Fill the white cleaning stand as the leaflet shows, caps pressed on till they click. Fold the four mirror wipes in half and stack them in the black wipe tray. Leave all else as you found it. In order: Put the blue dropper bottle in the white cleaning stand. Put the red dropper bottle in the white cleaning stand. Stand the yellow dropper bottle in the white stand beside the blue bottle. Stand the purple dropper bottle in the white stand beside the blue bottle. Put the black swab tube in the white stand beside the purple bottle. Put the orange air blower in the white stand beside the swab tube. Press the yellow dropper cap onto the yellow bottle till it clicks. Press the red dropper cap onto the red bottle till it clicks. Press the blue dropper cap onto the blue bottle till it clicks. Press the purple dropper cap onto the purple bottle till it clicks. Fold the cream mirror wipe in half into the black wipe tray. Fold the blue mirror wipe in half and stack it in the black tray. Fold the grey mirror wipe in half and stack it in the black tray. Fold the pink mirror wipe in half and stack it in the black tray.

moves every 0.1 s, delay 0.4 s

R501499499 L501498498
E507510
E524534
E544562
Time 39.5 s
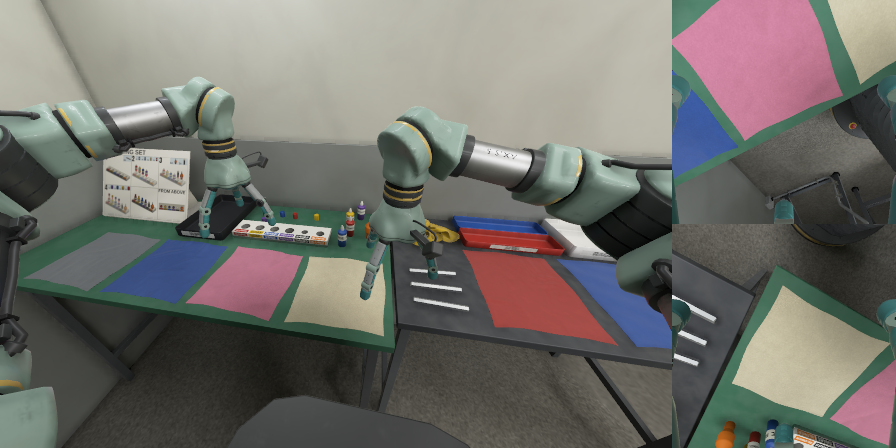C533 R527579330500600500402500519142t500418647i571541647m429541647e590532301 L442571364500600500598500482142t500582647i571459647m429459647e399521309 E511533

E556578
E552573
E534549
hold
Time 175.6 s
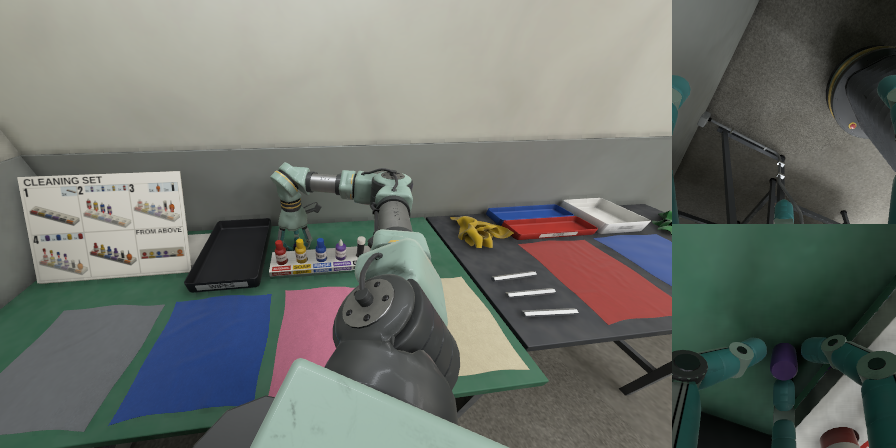C536 R469621390500600500510500401032t500476647i521512647m479512647e536559367 L357567192500600500535500594142t500582647i571459647m429459647e404517139 E431535

Rt500505500i495497500m505497500
Rt500505500i495497500m505497500
Rt500504498i495497497m505497497
R501499499t500511494i486492491m514492491
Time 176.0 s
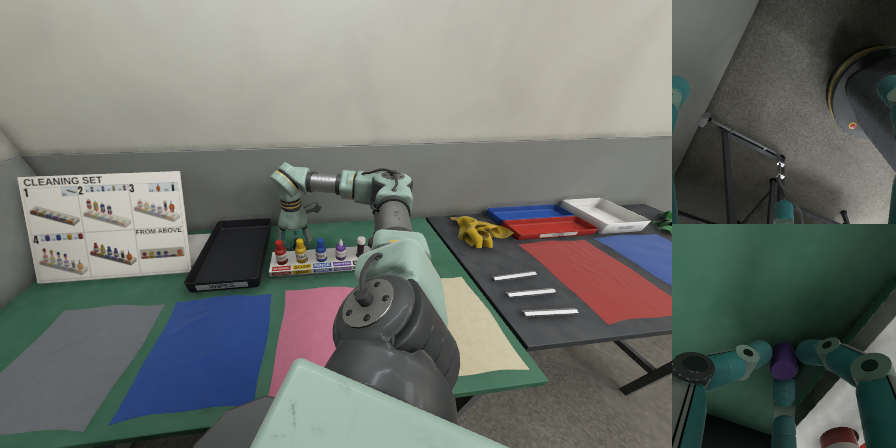C536 R469621390500600500510500401020t500482647i516509647m484509647e536559367 L357567192500600500535500594142t500582647i571459647m429459647e404517139 E431535

Rt500517490i478487485m522487485
Rt500519489i477487484m523486484
hold
Ri478486485
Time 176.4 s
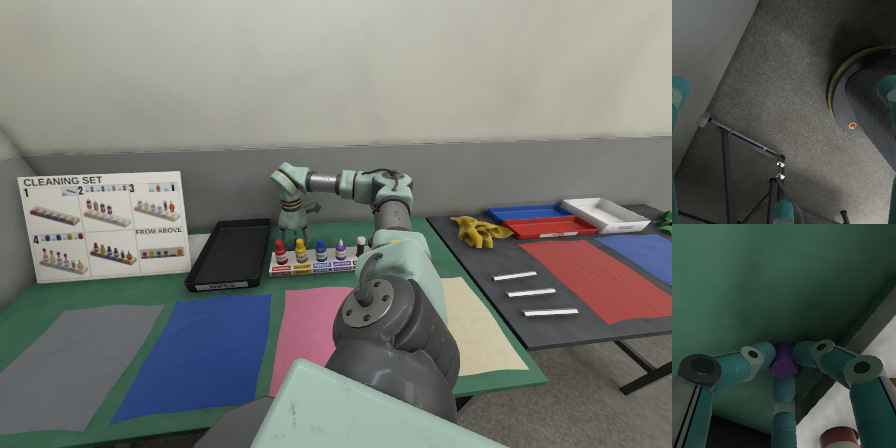C536 R469620390500600500510500401015t500484647i513508647m487508647e536559367 L357567192500600500535500594142t500582647i571459647m429459647e404517140 E431535

Ri479486485
hold
hold
R501491500
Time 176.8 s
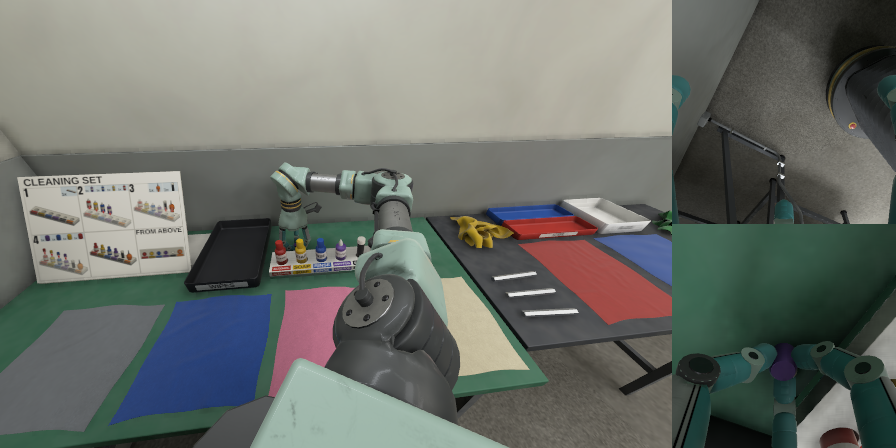C536 R469621390500600500510500401014t500485646i512508646m488508646e536559367 L357567192500600500535500594142t500582647i571459647m429459647e404517139 E431535

R501483500
R501472501
R502465500
R505461500
R510461499
R521463497
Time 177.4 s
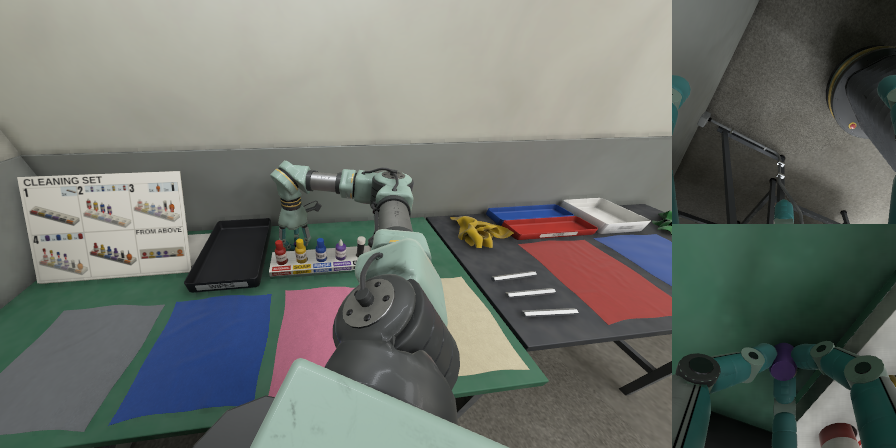C536 R469617390500600500510500401014t500485646i512508646m488508646e536558367 L357567192500600500535500594142t500582647i571459647m429459647e404517139 E431535

R532465494
R542469493
R546474490e538483488
R546481487e540486485
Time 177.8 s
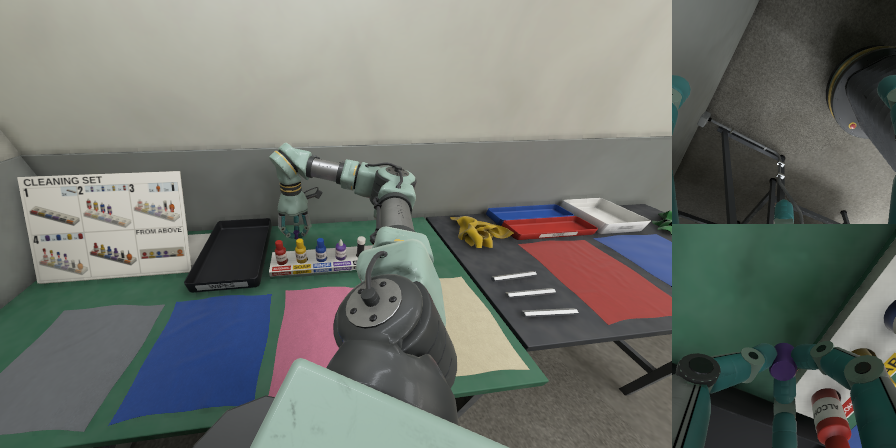C536 R471605391500600500510500401014t500485646i512508646m488508646e538555366 L357567192500600500535500594142t500582647i571459647m429459647e404517139 E431535

R544488483i479485486m521485485e541488482
R542492477e540487480
R540495472e540490478
R534497471e535493479
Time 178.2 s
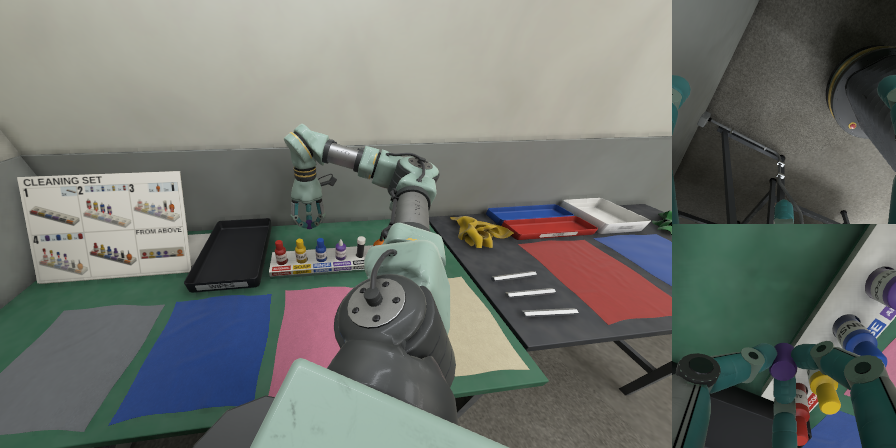C536 R486594388500600500510500401014t500485646i512508646m488508646e552548362 L357567192500600500535500594142t500582647i571459647m429459647e404517140 E431535

R526499474
R516504481
R508507487
R504506493
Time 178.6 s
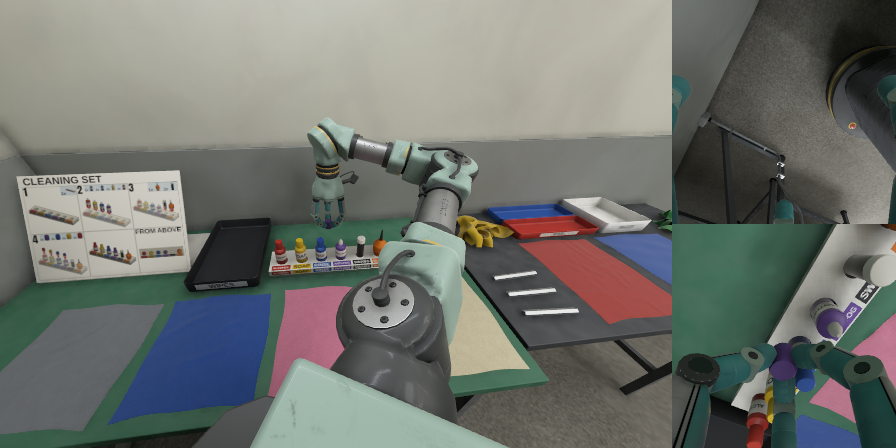C536 R500591381500600500510500401014t500485646i512508646m487507646e567543354 L357566192500600500535500594142t500582647i571459647m429459647e404516140 E431535

hold
R501500498
hold
hold
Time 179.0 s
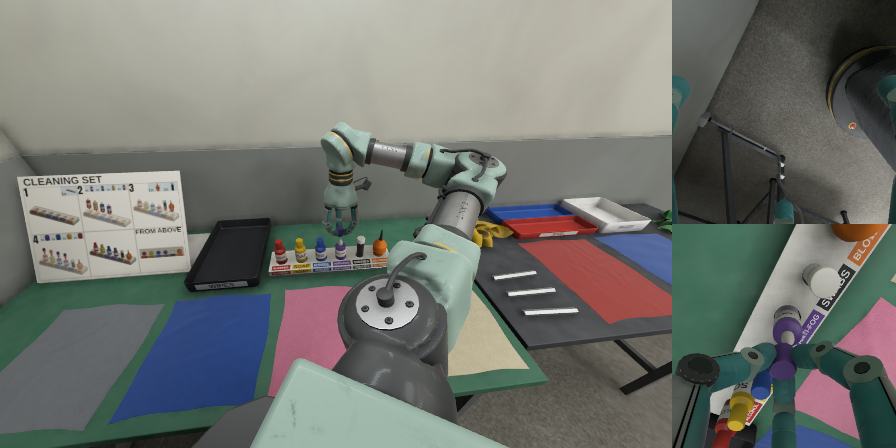C536 R505593375500600500510500401014t500485646i512508646m487507646e571543351 L357566192500600500535500594142t500582647i571459647m429459647e404517140 E431535

R501501499i480485486
R501504500
R501506500
R501506499
R501506499
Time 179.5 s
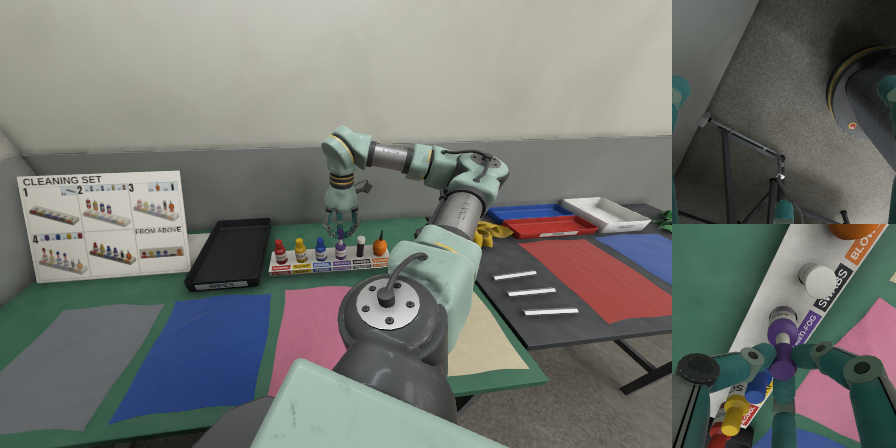C536 R506594374500600500510500401014t500485646i512507646m487507646e572543351 L357566192500600500535500594142t500582647i571459647m429459647e404517140 E431535

R501506499
R501507499
R500506498
R500504498
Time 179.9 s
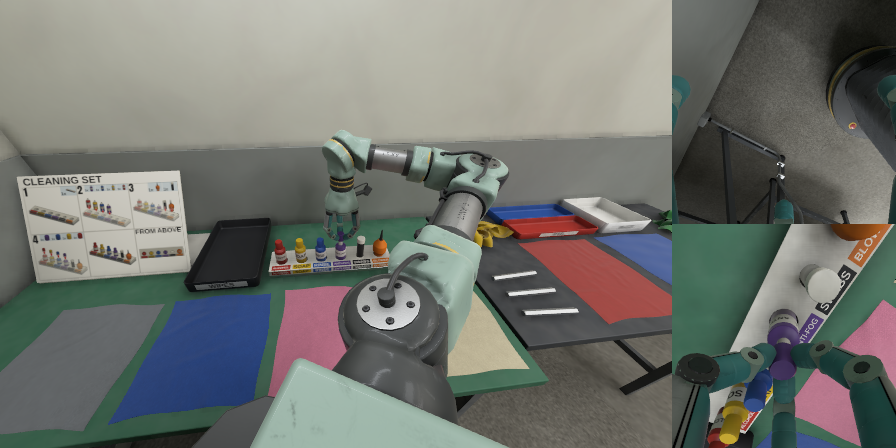C536 R506597374500600500510500401014t500484646i513507646m488507646e572544351 L357566192500600500535500594142t500582647i571459647m429459647e404517140 E431535

hold
R501499499
hold
Rm520484485
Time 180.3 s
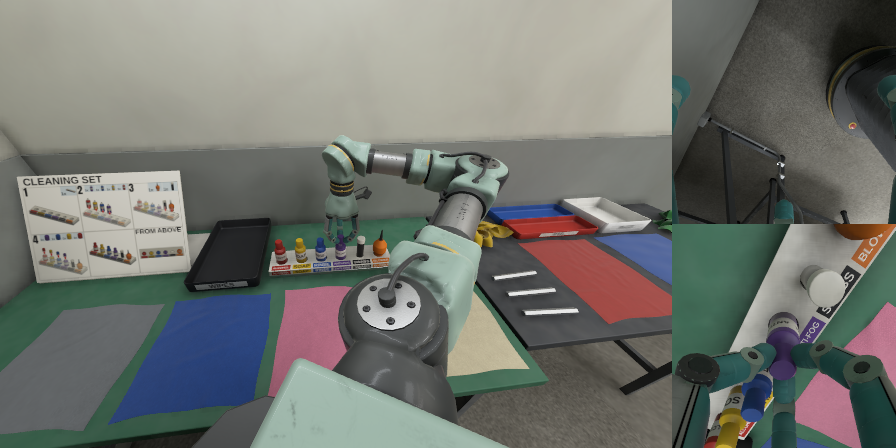C536 R506599374500600500510500401014t500484646i513507646m488507646e572544351 L357566192500600500535500594142t500582647i571459647m429459647e404517140 E431535

Rt500522487i477483482m524483481
R501500499t500525484i473481478m527481477
R500501499t500526484m528481477
R500502499
R500502499
R501503499
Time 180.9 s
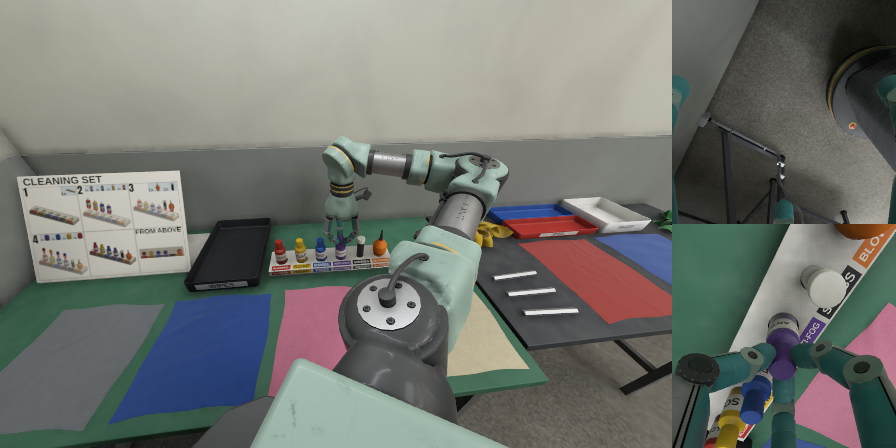C536 R506600374500600500510500401013t500484646i513507646m488507646e572544351 L357566192500600500535500594142t500582647i571459647m429459647e404517140 E431535

R501504499
R501504499
R501505499
R501507499
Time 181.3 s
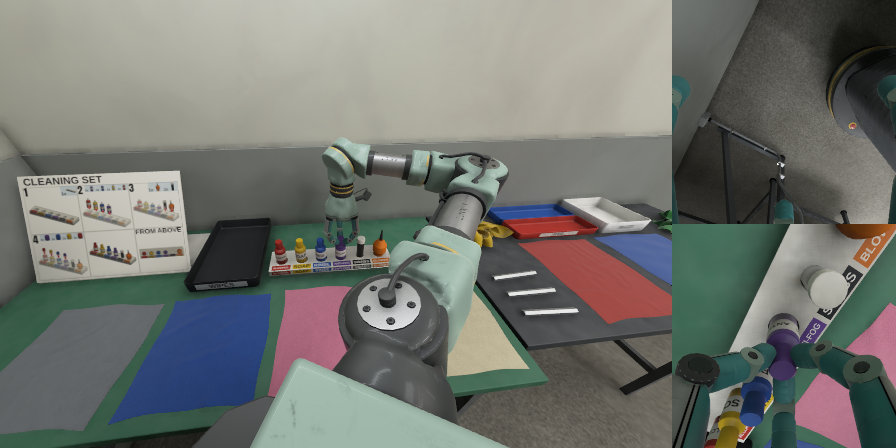C536 R506600374500600500510500400013t500485646i512507646m488507645e572544351 L357566192500600500535500594142t500582647i571459647m429459647e404517140 E431535

R501507499
R501508499i473481478m526480478
R501508499
Rt500525485i471483477m529483477
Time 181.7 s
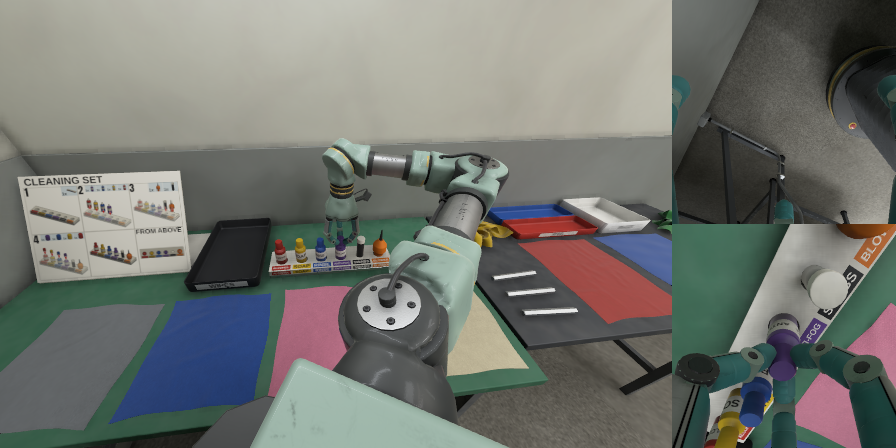C536 R506600375500600500510500400013t500485646i512507645m488507645e572544351 L357566192500600500535500594142t500582647i571459647m429459647e404517140 E431535

R501508500
hold
hold
hold
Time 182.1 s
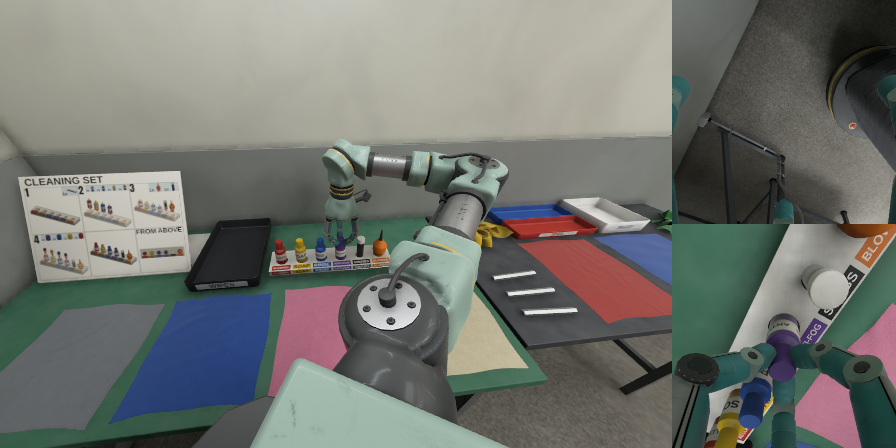C536 R506601375500600501510501400013t500485646i512507645m488507645e572544351 L357566192500600500535500594142t500582647i571459647m429459647e404517141 E431535

R501506499
R501503499
R501501499
R501499500
R501497499
R501495499
hold
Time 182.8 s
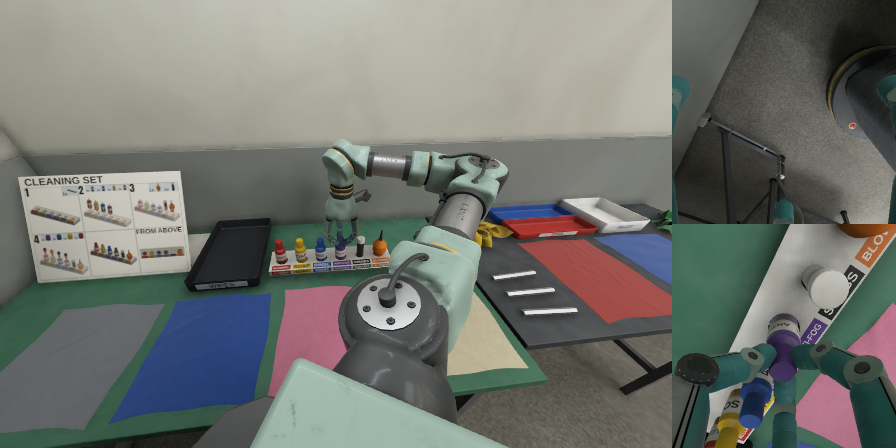C536 R506601375500600501510501400013t500485646i512507645m488508645e572544351 L357566192500600500535500594142t500582647i571459647m429459647e404517141 E431535

hold
hold
hold
hold
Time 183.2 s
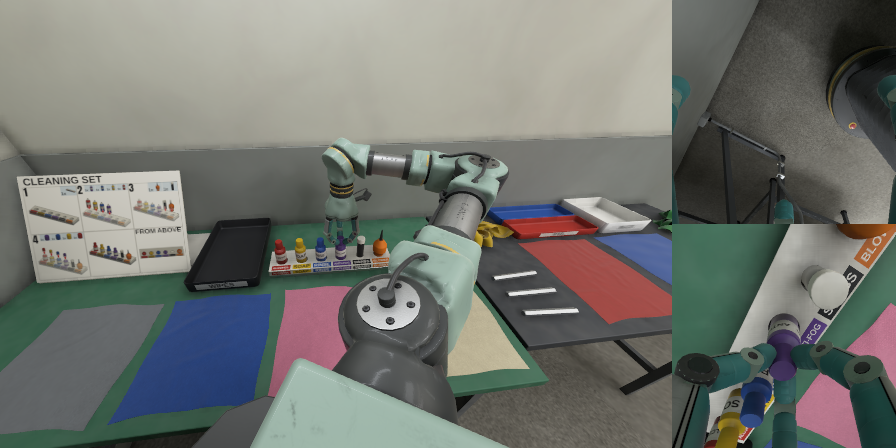C536 R506600374500600500510500401013t500485646i512507645m488508645e572544351 L357566192500600500535500594142t500582647i571459647m429459647e404517140 E431535

R500500499
R500501499
R501501499
R501500499
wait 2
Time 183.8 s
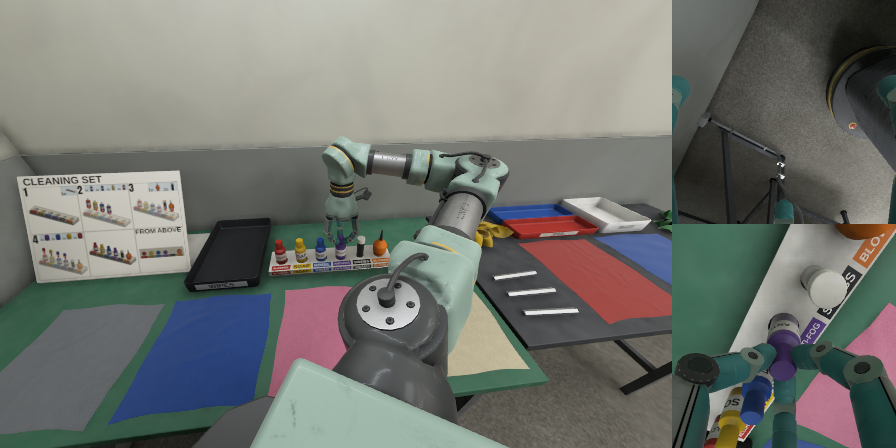C536 R506600374500600500510500400013t500485646i512507645m488508645e572544351 L357566192500600500535500594142t500582647i571459647m429459647e404517140 E431535

Rt500513493i484490490m516490490
Rt500499500i499500500m501500500
Rt500499500i501501500m499501500
Rt500498500i502501500m498501500
Rt500497500i502501500m498501500
Rt500493500i507504500m493504500
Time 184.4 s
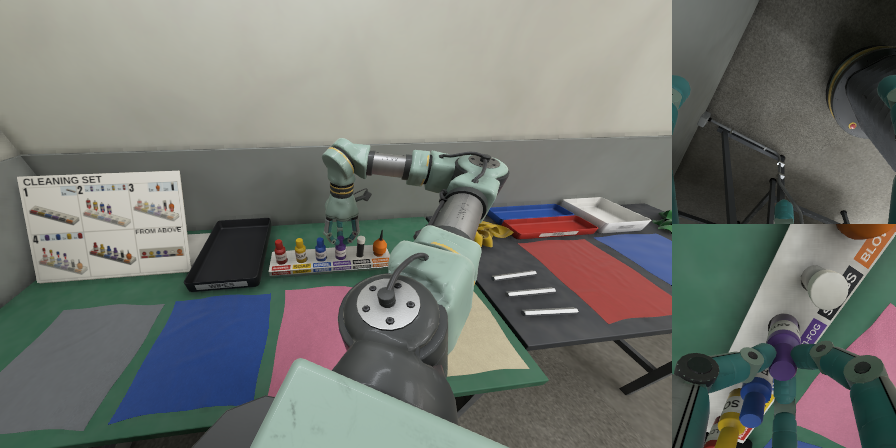C536 R506600374500600500510500400016t500483646i513508646m487508646e572544351 L357566192500600500535500594142t500582647i571459647m429459647e404517140 E431535

Rt500493500i507504500m492504500
Rm494503500
hold
Rm499500501
hold
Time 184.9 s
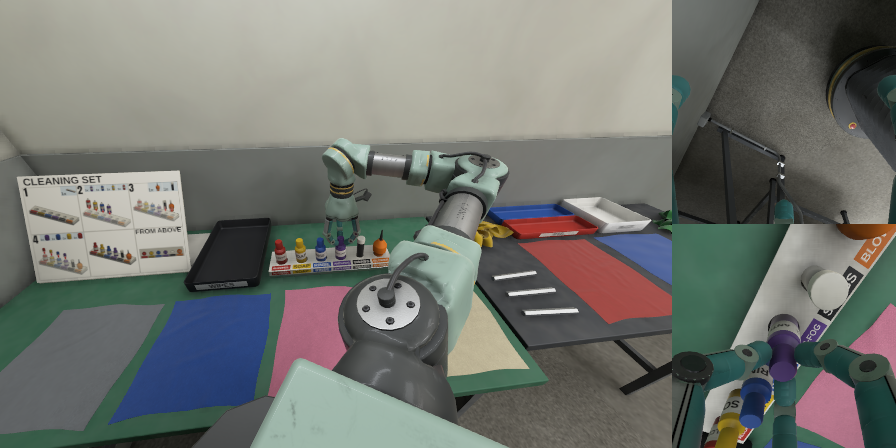C536 R506601375500600500510500401026t500478646i518511646m483511646e572544351 L357566192500600500535500594142t500582647i571459647m429459647e404517140 E431535

hold
R500491499t500496501i504502501m496502500
R500483499
R500474499
R501470498500501500500i502501500e497497502
R499471494500505500500
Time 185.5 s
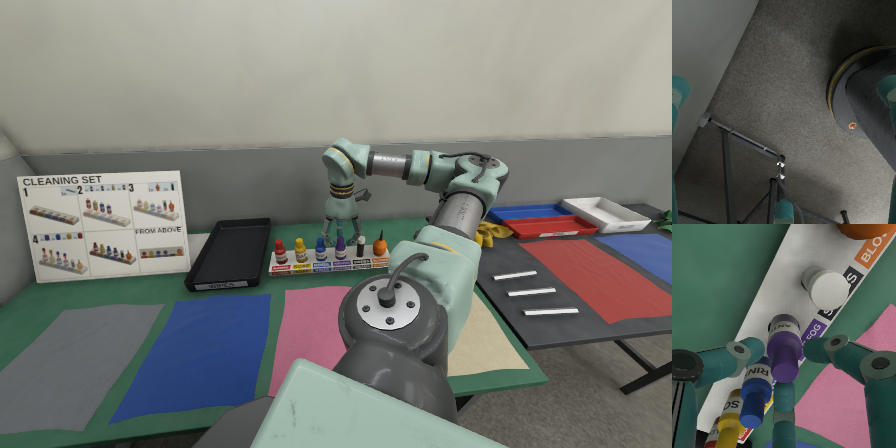C536 R506600374500600500510500401035t500474646i522513646m478513647e572544351 L357566192500600500535500594142t500582647i571459647m429459647e404517140 E431535

R495476489500511500500
R490482481500515500500
R486485473500516500500
R482488467500516500500
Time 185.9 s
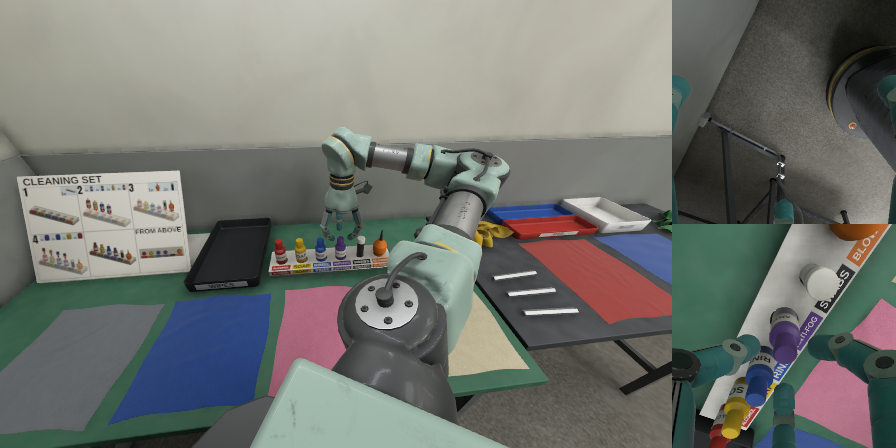C536 R506592374500600500509500400043t500471647i525515647m474515647e572542351 L357566192500600500535500594142t500582647i571459647m429459647e404517140 E431535

R480489463500517500500
R480492463500517500500
R481493464500517500500
R482494465500516500500
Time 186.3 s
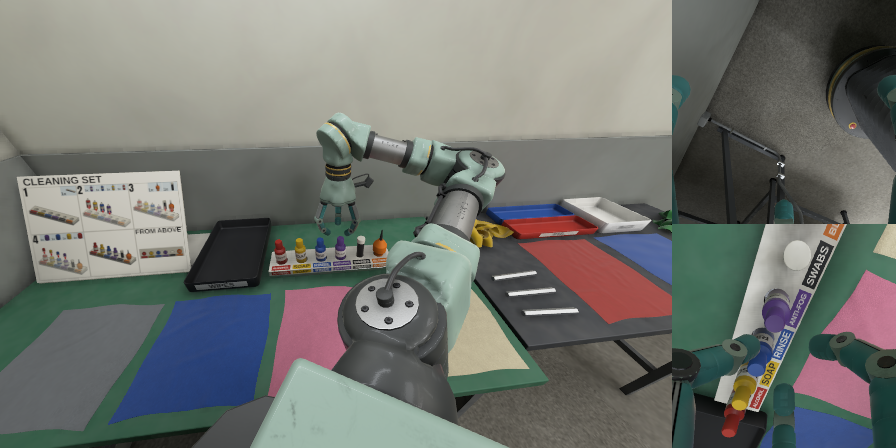C536 R502586368500600500492500400043t500471647i526515647m474515647e569543353 L357566192500600500535500594142t500582647i571459647m429459647e404517140 E431535

R482494465499517500500
R481495465499517500500
R481496465499517500500
R483497467500515500500
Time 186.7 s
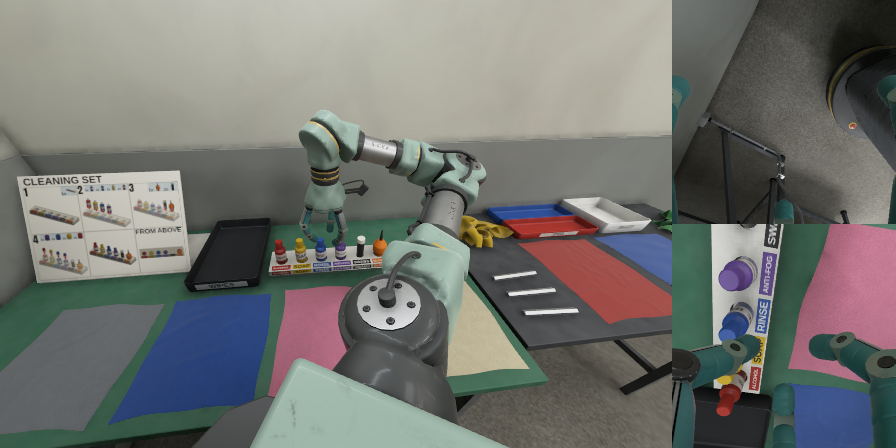C536 R495583355500600501471501404043t500471647i526515647m474515647e561545358 L357566192500600500535500594142t500582647i571459647m429459647e404517140 E431535

R486497470500513501500
R489497477500509501500
R493498483499507500500
R496499490
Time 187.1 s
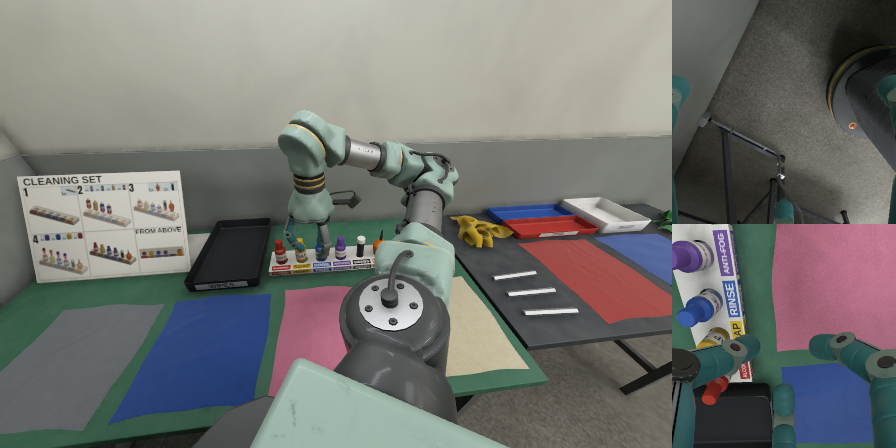C536 R488582343500600500452500412043t500471647i526515647m474515647e549548363 L357566192500600500535500594142t500582647i571459647m429459647e404517140 E431535

hold
hold
hold
hold
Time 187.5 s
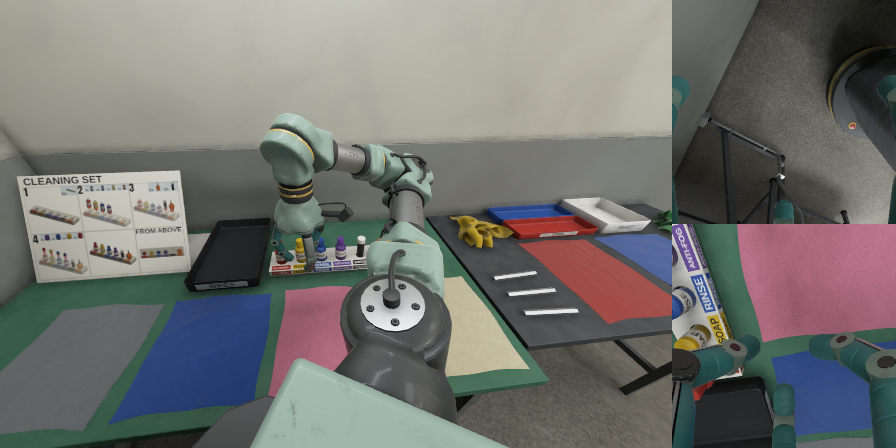C536 R484582335500600500443500418043t500471647i526515647m474515647e541549366 L357566192500600500535500594142t500582647i571459647m429459647e404517140 E431535

B497499494
B493497485
B488494473
B483492463
B478490453
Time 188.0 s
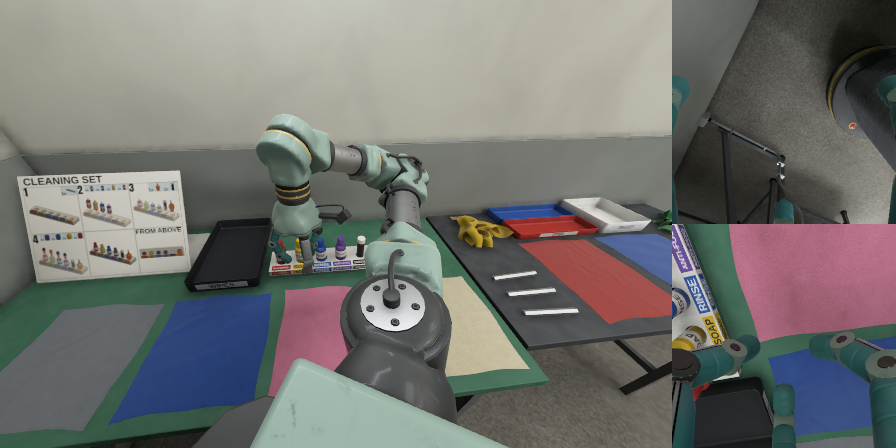C536 R484582335500600500442500419043t500471647i526515647m474515647e542549366 L357566192500600500535500594142t500582647i571459647m429459647e404517140 E431535

B473488444
B470487436
B467486430
B465485425
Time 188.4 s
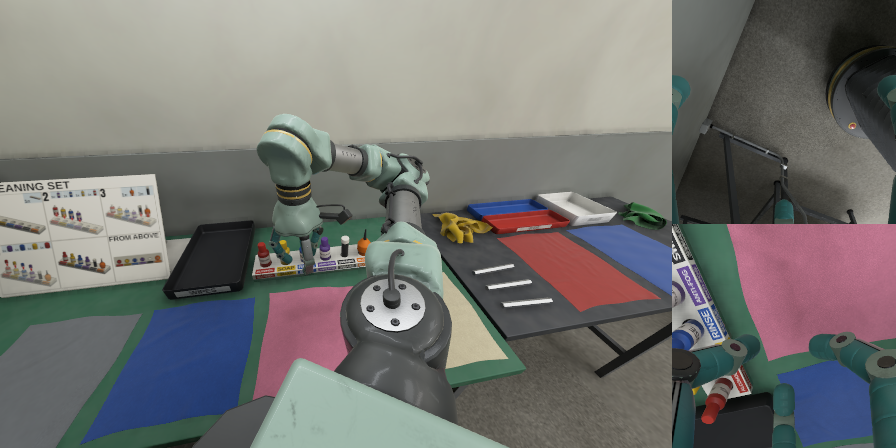C535 R491589339500600500439500421043t500471647i526515647m474515647e554556368 L358573202500600500539500592142t500582647i571459647m429459647e403524150 E431535

B463484422
B462484421
B462485420
B463485421
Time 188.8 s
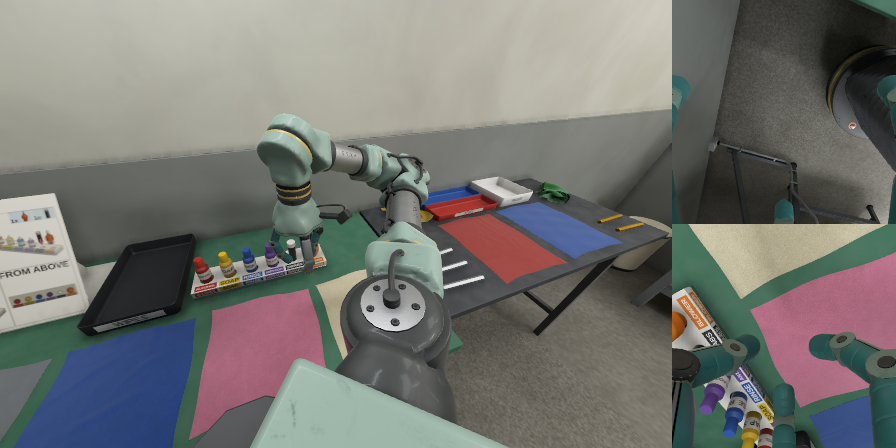C536 R494585340500600500437500423043t500471647i526515647m474515647e559553365 L357570206500600500542500591142t500582647i571459647m429459647e400520154 E431535

B464485425
B467486430
B470487436
B474488444
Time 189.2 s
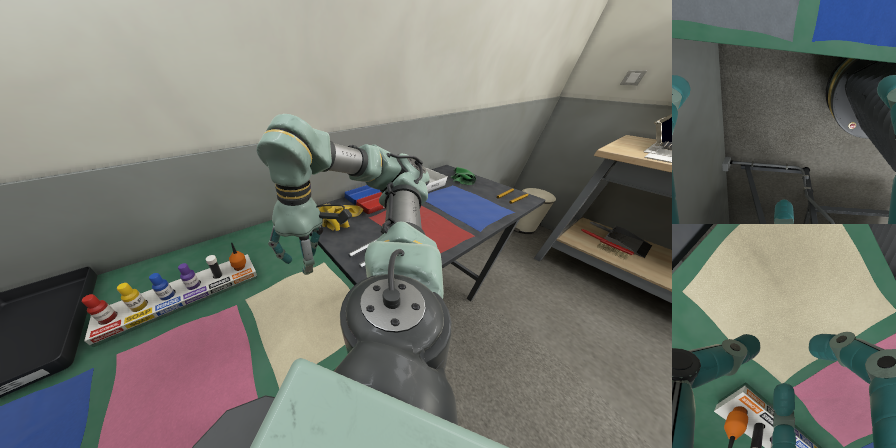C536 R495586338500600500437500422043t500471647i526515647m474515647e560554364 L360570203500600500541500591142t500582647i571459647m429459647e403521151 E431535

B478490453
B482492462
B487494472
B492497484
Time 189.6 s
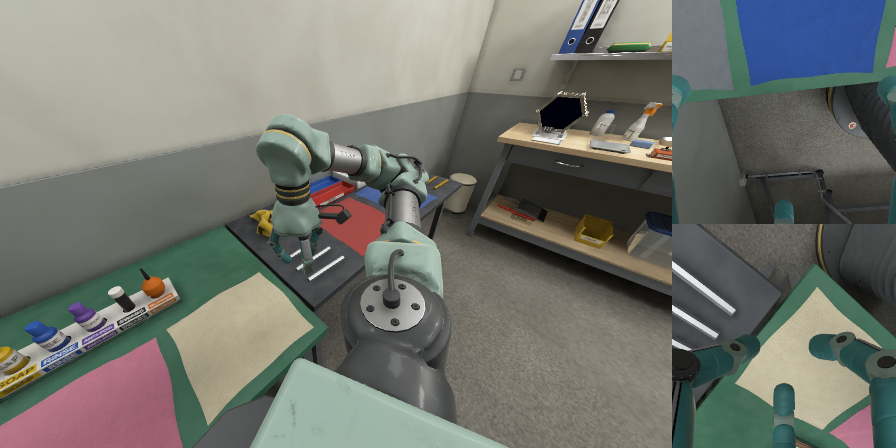C537 R490583340500600500437500422043t500471647i526515647m474515647e552551367 L354567205500600500541500591142t500582647i571459647m429459647e397518153 E431535

hold
hold
hold
hold
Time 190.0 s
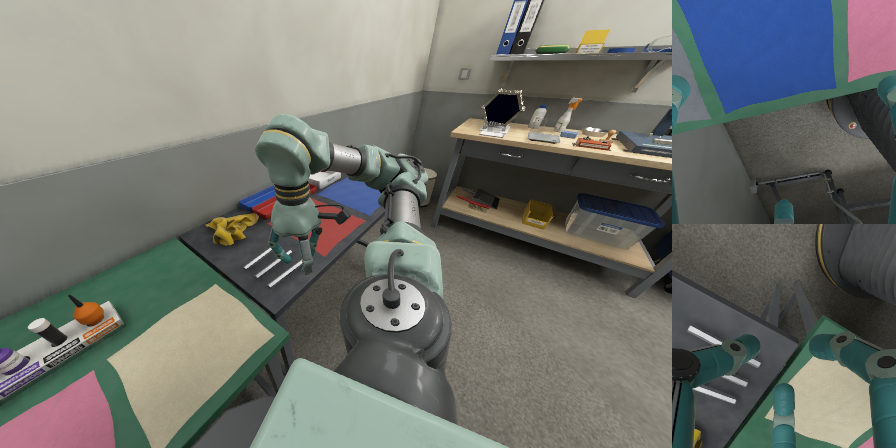C536 R483586338500600500440500420043t500471647i526515647m474515647e540554367 L353570198500600500537500593142t500582647i571459647m429459647e398521145 E431535

hold
hold
hold
hold
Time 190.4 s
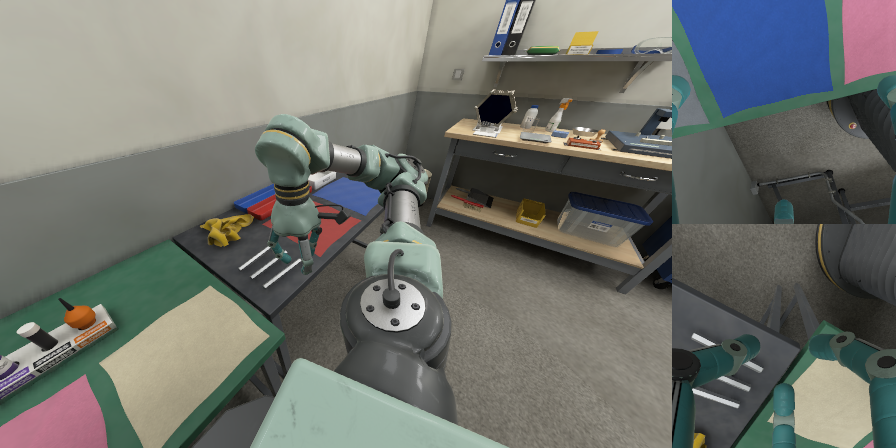C536 R480586338500600500442500419043t500471647i526515647m474515647e537554368 L352571196500600500536500593142t500582647i571459647m429459647e399521144 E431535

E501500
L501499499 E512502
E536505
E570510
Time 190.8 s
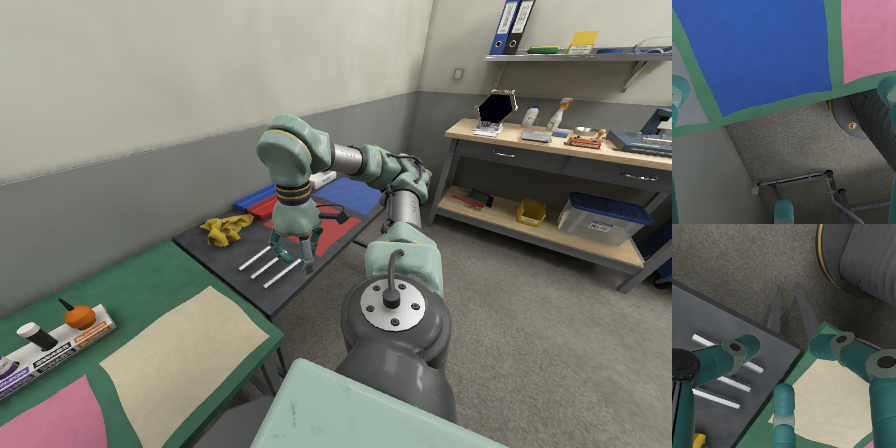C536 R481586337500600500442500419043t500471647i526515647m474515647e538554368 L353570195500600500536500593142t500582647i571459647m429459647e399521143 E431535

E602515
E625518
E633519
E625518
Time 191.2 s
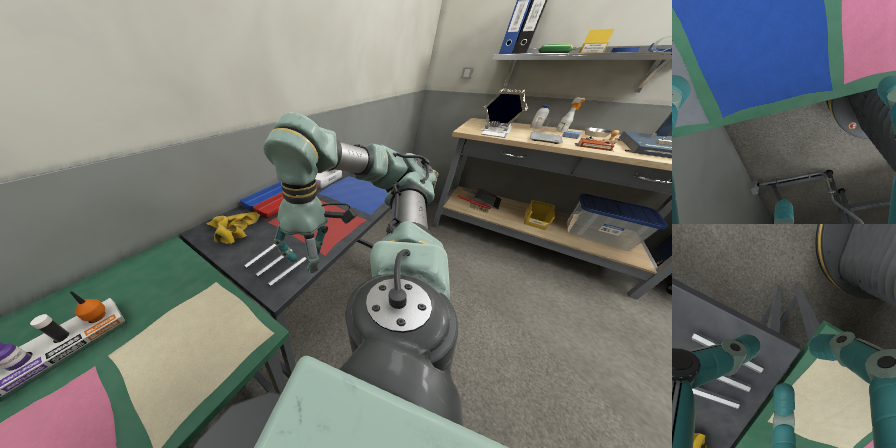C536 R483586338500600500440500420043t500471647i526515647m474515647e541553367 L352570199500600500538500592142t500582647i571459647m429459647e397521146 E436536

E603515
E568510
hold
hold
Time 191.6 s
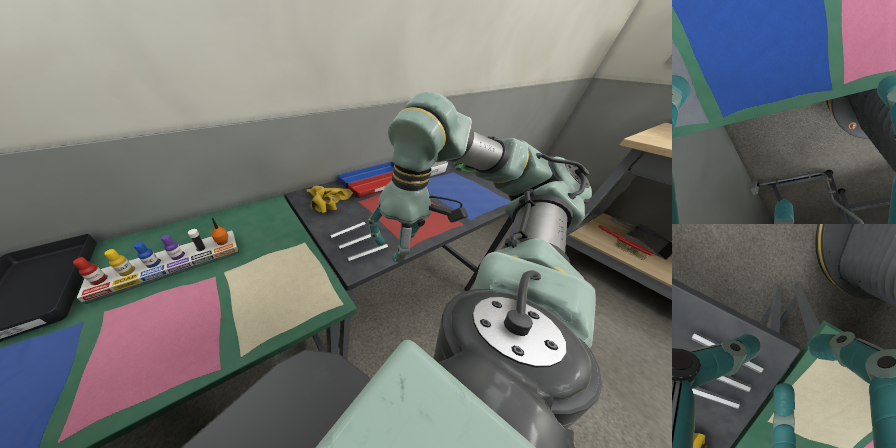C539 R530585336500600500412500453043t500471647i526515647m474515647e595553338 L353570264500600500573500568142t500582647i571459647m429459647e372520197 E465540

hold
hold
hold
hold
